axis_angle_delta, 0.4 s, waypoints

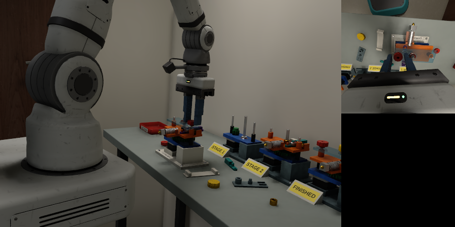R 460 61 133, -1 1 -100, 6 100 0, 34. Base. Camera -233 -660 349, 63 75 -20, 77 -64 5

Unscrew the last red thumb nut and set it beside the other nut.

position: 0.0 0.0 0.0; rotation: -0.03 0.03 -1.00 18.5; gripper: 3.2
